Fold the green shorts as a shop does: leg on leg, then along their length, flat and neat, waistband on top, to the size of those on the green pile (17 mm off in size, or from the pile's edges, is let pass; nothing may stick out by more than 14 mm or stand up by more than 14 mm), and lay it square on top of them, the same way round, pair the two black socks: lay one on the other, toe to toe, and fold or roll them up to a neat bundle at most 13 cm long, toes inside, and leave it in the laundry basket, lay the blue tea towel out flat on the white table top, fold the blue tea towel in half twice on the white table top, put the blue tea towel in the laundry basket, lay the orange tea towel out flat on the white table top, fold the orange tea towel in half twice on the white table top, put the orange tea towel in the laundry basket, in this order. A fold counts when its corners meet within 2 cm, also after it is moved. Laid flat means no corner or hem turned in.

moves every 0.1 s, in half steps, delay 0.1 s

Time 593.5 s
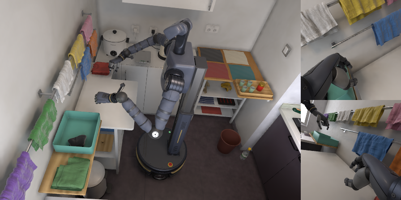C547 R442808618475578442432444453022t515521624i515572626m506544574r490540566l478539560e537755678 L434781508468589531592537489022t515479624i515428626m506457574r490460566l479461560e529790454

R493494525482528489500 L496502524519482497500
R494494523483528487500 L496504524517482498500
R494494523483528487500 L496506524517482498500
R496494524484528489500 L494506521518482497500
R493492525484528489500 L494506521518484497500
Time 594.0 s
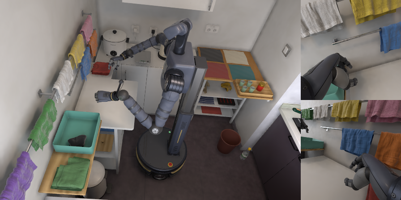C547 R440806624468571438417447482022t515521624i515572626m506544574r490540566l478539560e543755680 L432782515464584541593535511022t515479624i515428626m506457574r490460566l479461560e531797466

R493492525483528487500 L494504521518484497500
R492494521483528487500 L492506523518482497500e505510541
R492494521484528489500 L492506523518482497500e501506525
R492492521484528489500 L492506523518482497500e500502515
R490492520483528487500 L492506523518482497500e497502512
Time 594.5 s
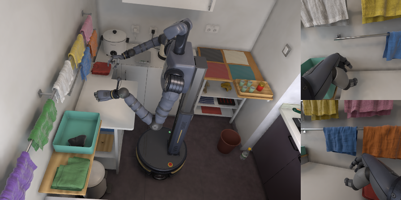C547 R437804630460566437411456509022t515521624i515572626m506544574r490540566l478539560e549756680 L430783520460578547591529529022t515479624i515428626m506457574r490460566l479461560e532800477

R489492518483528487500 L490506522518482497500e496502513
R489492516482528489500 L489508524519482497500e496502513
R489490516482528489500 L489508526519484499500e494502515
R489492516485528488500 L490508528517484498500e493502517
R486490513485528488500 L490508528518482497500e490500520
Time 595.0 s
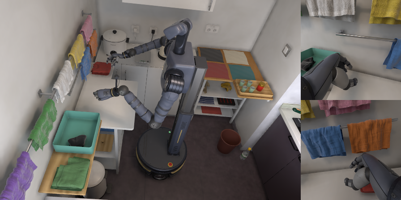C547 R434801635450561438414471541022t515521624i515572626m506544574r490540566l478539560e553760678 L427785528453570554585520549022t515479624i515428626m506457574r490460566l479461560e531800481

R485490510482528489500 L490508530518482497500e488498522
R485488508482528489500 L487508534518482497500e487498523
R483490508485528488500 L486508536518482497500e485498525
R482488505485528488500 L487510538518484497500e485498525
R481488503482526489500 L487510540519484497500e483496524
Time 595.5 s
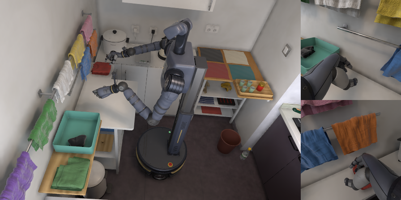C547 R430799638442558443425489566022t515521624i515572626m506544574r490540566l478539560e552766675 L423787537446562556576508565022t515479624i515428626m506457574r490460566l479461560e527800487

R479486502483520495500 L486510544518488501500e483494516
R474488503484512500500 L483512547517494505500e481494507
R464488503483502508500 L474516555518502511500e474492495
R456486502484494514500 L466522563519508515500e466486489
R451486505485490517500 L459524565519510515500e459482491
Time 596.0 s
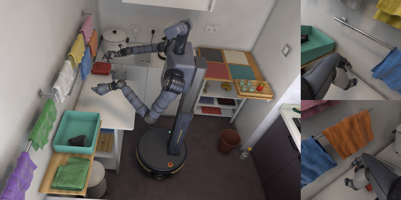C547 R422795639436549441433501574022t515521624i515572626m506544574r490540566l478539560e547771670 L417790550440550563572500570022t515479624i515428626m506457574r490460566l479461560e522799490

R449484505487490517500 L460524564517510515500e458480501
R458488503488494513500 L467520553513508512500e472486513
R472490503491496510500 L479514540508506508500e486494521
R487494503 L490506520505504505500
hold
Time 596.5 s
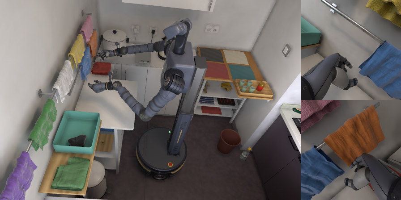C547 R411792639435535432428500569022t515521624i515572626m506544574r490540566l478539560e539770669 L409795565440535572577500564022t515479624i515428626m506457574r490460566l479461560e514795492

hold
R501500498500500500500 L501500498
R500500500
hold
hold
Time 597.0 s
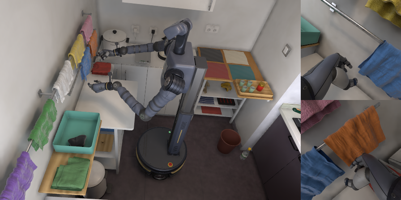C547 R411791639435534432428500569022t515521624i515572626m506544574r490540566l478539560e538770669 L409794565440534572577500564022t515479624i515428626m506457574r490460566l479461560e514795492

hold
R497500495 L496500501
R492500490 L489502503
R487502486 L484502506
R485504486 L479504507500498500500
R482504483 L479504509
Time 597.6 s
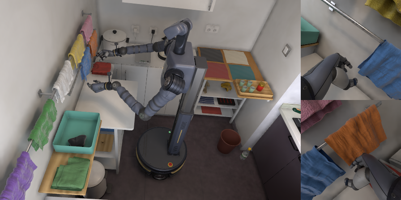C547 R410791638435534432428500569022t515521624i515572626m506544574r490540566l478539560e537771668 L407795565440534572577500564022t515479624i515428626m506457574r490460566l479461560e513794493

R481502485 L478504511
R480502484 L478502511
R479502486 L480504511
R478502488 L482504512
R478502490 L482502512e483488510
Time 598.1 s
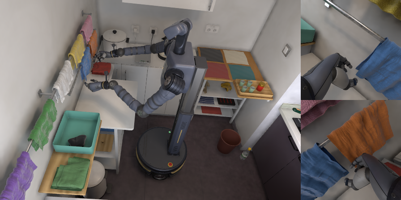C547 R404792634435534432428500569022t515521624i515572626m506544574r490540566l478539560e532773664 L401796568439535572576500565022t515479624i515428626m506457574r490460566l479461560e509792498

R477502494 L482500512e479486507
R474500495499500502500 L482502512e478484506
R477500494 L484500512e480486505
R479500492 L488500513e482486505
R489500489 L493500517e484488506
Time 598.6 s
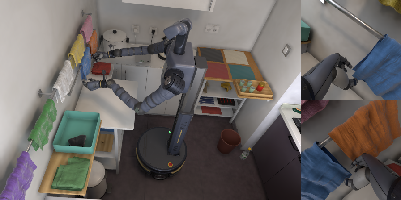C547 R399793632435534432428500569022t515521624i515572626m506544574r490540566l478539560e526773661 L396797571439535572576500565022t515479624i515428626m506457574r490460566l479461560e504788500

R494498486 L497498520e485488508
R499500481 L500500523e487488511
R500500479 L500500523e489488511
R499500481 L501500519e490490508
R498500485 L500500515e491492504
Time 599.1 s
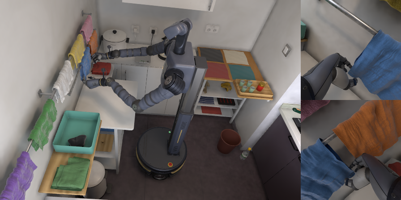C547 R396793628435534432428500569022t515521624i515572626m506544574r490540566l478539560e524775658 L395797577439534572576500565022t515479624i515428626m506457574r490460566l479461560e500785503

Le493494502
hold
hold
hold
hold
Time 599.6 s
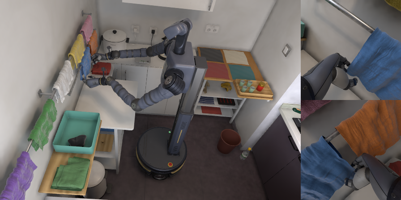C547 R396793626435534432428500569022t515521624i515572626m506544574r490540566l478539560e523776657 L395797579439535572576500565022t515479624i515428626m506457574r490460566l479461560e499784503

hold
hold
hold
hold
hold
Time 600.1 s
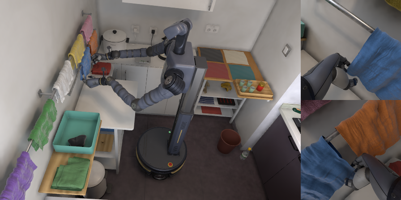C547 R396793626435534432428500569022t515521624i515572626m506544574r490540566l478539560e523776657 L395797579439535572576500565022t515479624i515428626m506457574r490460566l479461560e499784503

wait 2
Rt500505500i500495500 L502500501502500501500t500494500i500506500
R501498498501500498500 Le494496492
Rt500505500i500494500 Lt500494500i500506500
Rt500504500i500494500 Lt500495500i500506500
Rt500503500i500494500 Lt500496500i500506500
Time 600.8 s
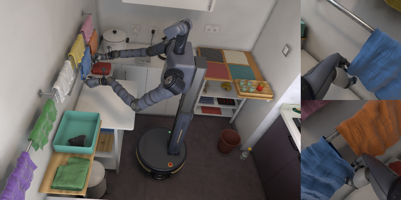C547 R396793626435534432428500569015t515526624i515568626m506544574r490540566l478539560e523776657 L395797579439534572576500565013t515473624i515433626m506457574r490460566l479461560e498783502

R500500500t500503500i500494500 Lt500496500i500507500
Rt500504500i500494500 Lt500496500i501507500
Ri501494500 Lt500495500i501507500
Rt500504500i501494500 Lt500495500i501507500
Rt500504500i501494500 Lt500495500i501507499
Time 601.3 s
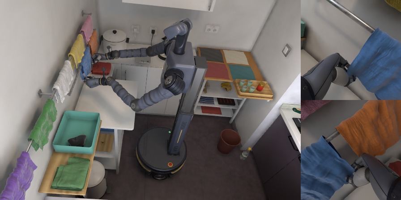C547 R396793626435534432428500569005t515531624i516559626m506544574r490540566l478539560e523776657 L395797579439534572576500565002t515467625i516443626m506457574r490460566l479461560e498783502

Rt500504500i501494499 Lt500495500i501507499
Rt500504500i501493498 Lt500495500i501506499
Rt500504500i501494498 Lt500494500
Rt500504500i500497499 Lt500492499
Rt500505500 Lt500492498
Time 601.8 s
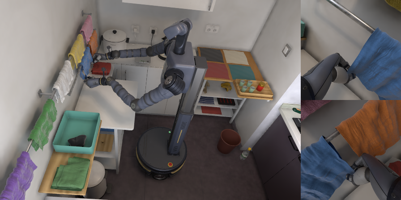C547 R396793626435534432428500569000t515536625i517551625m506544574r490540566l478539560e523776657 L395797579439534572576500565000t515463626i517448626m506457574r490460566l479461560e498783502

Rt500506500 Lt501484494i502514495m500500498r500500498l500500498
Rt500507499 Lt502476490i503521490m500500497r500500497
Rt500508499 Lt502474489i504524489m500500497l501500497
Rt501508498 Lm500500497r500500497
Rt501515494i502487495m500500498r500500498l501500498 Lm500500497r500500497l501499498
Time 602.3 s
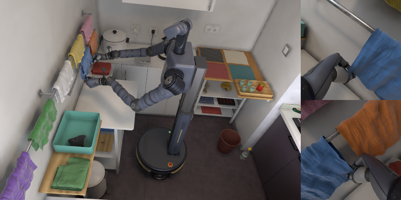C547 R396793626435534432428500569000t515539625i516553626m506544574r490540566l478539560e523776657 L395797579439534572576500565000t515462625i517448626m506456572r490460564l479461558e498783502

R504500499501500498500t502523490i504479491m500500497r500500497 L504498499501500498500i504523489m500500497r500500497l500500498
R511498499501500496500t502524490i504477490m500500497r500500497l501500497 L511498499499500496500m500500497r500500497l500500498
R517496498500500494500t503524490m500500497r500500497 L516496496500500494500m500500497r500500497l500500498
R521496500500500492500m500500497r500500497l501500497 L519494497500502492500m500500497l500499498
R523494498500500492500m500500497r500500497 L522494496498500491500m500500497r500499498l500499498
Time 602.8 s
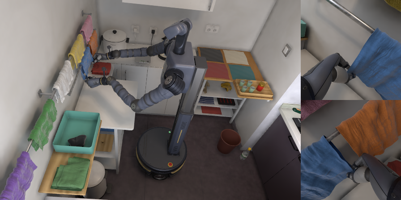C547 R398793625436536432428502569000t515541625i517553626m506544571r490540563l479539557e525776658 L397796579440536572576498565000t515462625i517449626m506456567r490460559l479460554e498784501

R525494499498500491500m500500497r500500497l500500498 L522494496498500491500l500499498
R525496499499500489500m500500497r500500497l500500498 L524494496499500489500m500499498r499499498
R525496501501500490500m500500497l500500498 L522494496499500489500l500499499
R523496498500500492500m500500497r500501498l500501498 L522494496500500492500m500499499r499499499
R523496498498500491500e511484520 L521494498500502492500r500498499e499502487
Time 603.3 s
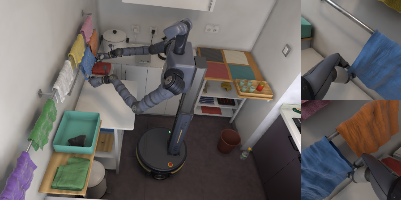C547 R404792625439542433429508570000t515541625i517553626m506544566r491540558l479539553e528774662 L403795577444542572576491565000t515462625i517449626m506456563r490459557l478459552e500786499

R519496499500500494500m500501498l500501499 L517496498500502494500e497500489
R513496499502500494500r499501499l500501499 L511496497499500496500
hold
Rr499501499l500501499 L502500501501500498500
Rr500502499
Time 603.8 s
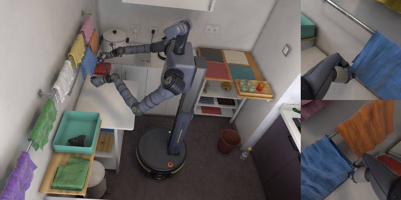C547 R409791625441545433430512570000t515541625i517553626m506545563r490541557l478541552e530771666 L407794577446544572576488564000t515462625i517449626m506455563r490457556l478458551e500786497

hold
hold
hold
hold
hold
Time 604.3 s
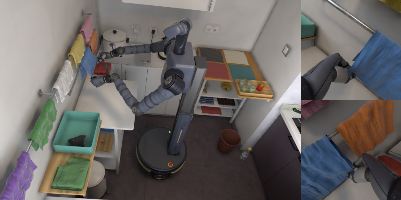C547 R409791625441545433429512570000t515541625i517553626m506545563r490543556l478542551e530771666 L407794577447545572576487564000t515462625i517449626m506455563r490457556l478458551e500786497

hold
hold
hold
hold
hold
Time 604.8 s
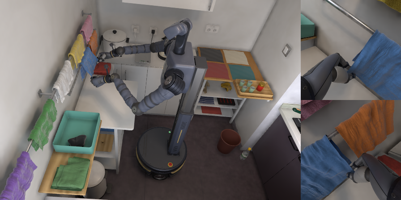C547 R408791625441545433429512570000t515541625i517553626m506545563r490543556l478542551e530771666 L407794577447544572576487564000t515462625i517449626m506455563r490457556l478458551e500786497

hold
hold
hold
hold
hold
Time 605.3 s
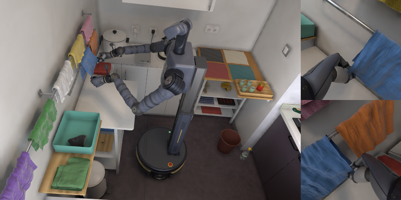C547 R408791625441545433429512570000t515541625i517553626m506545563r490543556l478542551e530771666 L407794577447544572576487564000t515462625i517449626m506455563r490457556l478458551e500786497

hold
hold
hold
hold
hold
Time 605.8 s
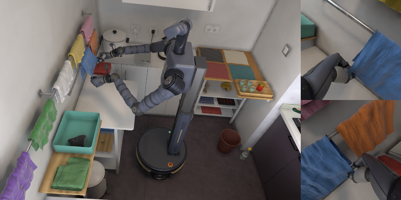C547 R408791625441545433429512570000t515541625i517553626m506545563r490543556l478542551e530771666 L407794577447544572576487564000t515462625i517449626m506455563r490457556l478458551e500786497

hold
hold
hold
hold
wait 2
R508494500499500498500 L507492498499500498500
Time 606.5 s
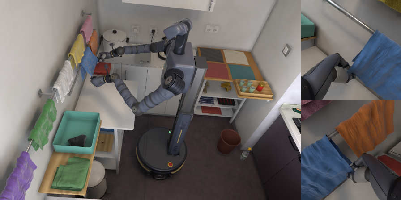C547 R408791625441545433429512570000t515541625i517553626m506545563r490543556l478542551e530771666 L407794577447544572576487564000t515462625i517449626m506455563r490457556l478458551e500786497

R517488498498500493500 L515486498500500494500
R525482499499500489500 L526478497499500489500
R532476498500498485500 L532472496500500485500
R534470497498498483500 L536468497500500484500
R536468497498500483500 L536466497499500481500
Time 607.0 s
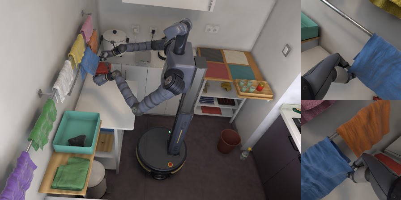C547 R414787625446550432431519569000t515541625i517553626m506545563r490543556l478542551e532767669 L413789576451549572574481564000t515462625i517449626m506455563r490457556l478458551e500786496

R536468497498500483500 L535466495499500481500e489490501
R536468497498498483500 L535464495498500483500
R535468495498498483500 L535464495498500483500
R535468495498500483500 L534462497498500483500
R532466496500500484500 L532462496500500485500e479482500
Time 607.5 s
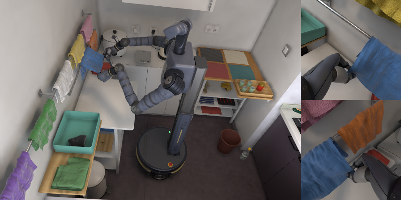C547 R424779624454556431434531569000t515541625i517553626m506545563r490543556l478542551e534759675 L423780575459557571570469565000t515462625i517449626m506455563r490457556l478458551e498784498

R532466496500500485500 L533464494500502485500e468472489
R531464494500500485500 L531462492500502485500e464466486
R531464494500498485500 L529460493498500485500e465464492
R531462494500498485500 L531460494498500485500e466462495
R531464494498500485500 L531462494500500485500e467462493
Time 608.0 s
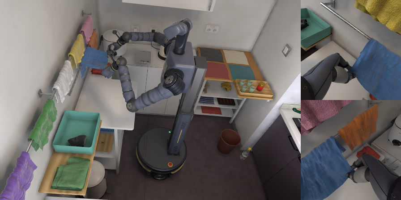C547 R433770623463562431439540569000t515541625i517553626m506545563r490543556l478542551e534752678 L431770574467563571565461565000t515462625i517449626m506455563r490457556l478458551e491777496

R531464492498500485500 L531462494500500485500e469462493
R531464492500500485500 L531462492500500485500e471462494
R533464493499500487500 L533462493499502487500e472462494
R536466491499498489500 L534464491499502487500e475462493
R538466490500498492500 L538464490499500489500e475462491
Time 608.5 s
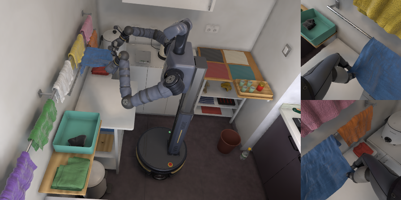C547 R442760621470566431445548569000t515541625i517553626m506545563r490543556l478542551e532747680 L440760572476566571560453565000t515462625i517449626m506455563r490457556l478458551e483767494

R540466490500500492500 L542464491500500494500e475458485
R542464489500500494500 L542464489500500494500e470442473
R543466487500500494500 L541466486500500494500e468430466
R540470484500500494500 L540470484500500494500e474434468
R534474482500498494500 L536474483500502494500e482446474
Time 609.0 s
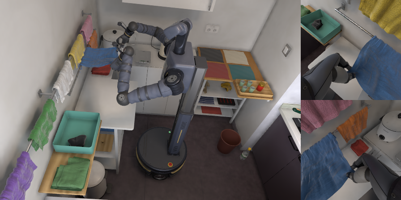C547 R453751618475567431448551569000t515541625i517553626m506545563r490543556l478542551e533742682 L451751569479568570556450565000t515462625i517449626m506455563r490457556l478458551e476754489

R527478478499498496500 L527480478500502494500e489458472
R522486473499500496500 L520486472e494470467
R516490459 L515490461e499472452
R509492451 L511492451e502470438
R502496449 L502496449e507472438
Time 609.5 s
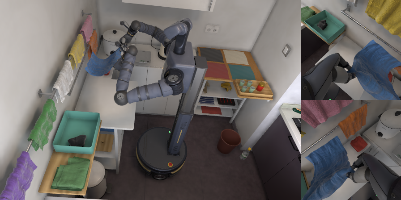C547 R460747610477568430450553568000t515541625i517553626m506545563r490543556l478542551e529742680 L458747562482568571555448565000t515462625i517449626m506455563r490457556l478458551e473743479

R492500454 L492498454e509472436
R480502461 L480502461e512472441
R468502464 L468502464e514482448
R460502466 L458502465
R453502468 L451502468
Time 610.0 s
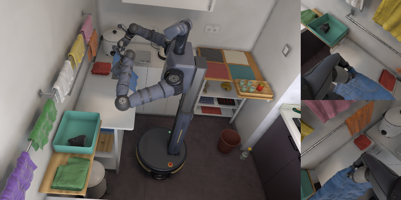C547 R455747599477568430450553568000t515541625i517553626m506545563r490543556l478542551e516745673 L453747550482569570555448565000t515462625i517449626m506455563r490457556l478458551e476736463

R450504472 L450504470
R449504474 L451504474
R452502478 L452504478
R455504483 L455502483
R456504486 L454502485
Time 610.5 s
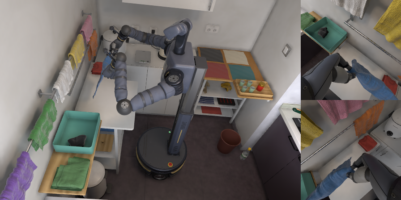C547 R442748592478568430450553568000t515541625i517553626m506545563r490543556l478542551e504747664 L440748543482569571555448565000t515462625i517449626m506455563r490457556l478458551e479737457

R454504487 L454504487
R454504487 L454504487
R451504489 L453504489
R453504491 L453504491
R456504494 L456504494
